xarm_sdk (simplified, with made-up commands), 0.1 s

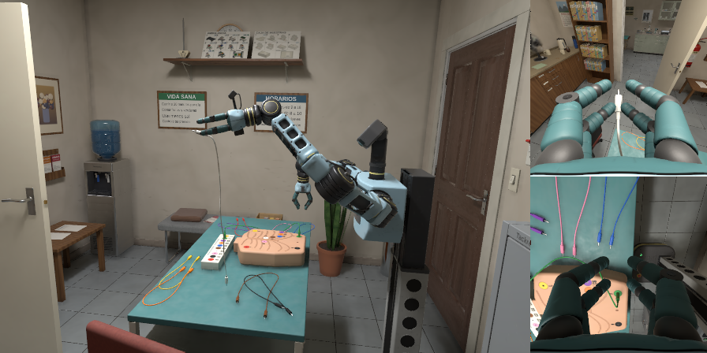R 365 -322 197, 0 -8 -100, -100 0 0, 23, tips 18 -20 131, 19 20 131, -19 20 131, -19 -19 131. L 661 395 637, 94 25 -22, 26 -97 0, 17, tips 19 17 131, 19 -17 131, -19 -11 130, -19 10 130. Base. Camera 300 1440 693, 15 -97 -19, -99 -16 2
right.set_servo_cartesian([365.3, -321.6, 197.3, -180.0, -4.6, -89.9])
right.set_gripper_position(176)
right.move_thumb(18.4, -19.8, 130.8)
right.move_index(18.6, 19.5, 131.1)
right.move_middle(-18.6, 19.7, 130.9)
right.move_ring(-18.6, -19.4, 130.9)
left.set_servo_cartesian([661.4, 394.9, 636.7, 178.8, -77.0, 16.0])
left.set_gripper_position(132)
left.move_thumb(18.6, 16.6, 130.7)
left.move_index(18.6, -16.9, 130.7)
left.move_middle(-18.6, -11.1, 130.0)
left.move_ring(-18.6, 10.4, 130.0)
base.move(0.0, 0.0, 0.0)

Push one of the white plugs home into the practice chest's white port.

right.set_servo_cartesian([365.3, -321.8, 197.2, -180.0, -4.6, -89.9])
right.set_gripper_position(178)
right.move_thumb(18.4, -20.0, 130.8)
right.move_index(18.6, 19.9, 130.9)
right.move_middle(-18.6, 20.0, 131.0)
right.move_ring(-18.6, -19.8, 130.8)
left.set_servo_cartesian([655.5, 370.3, 614.9, 165.9, -75.6, 29.0])
left.set_gripper_position(129)
left.move_index(18.6, -16.9, 130.6)
left.move_middle(-18.6, 5.3, 121.6)
left.move_ring(-18.6, -4.7, 122.3)
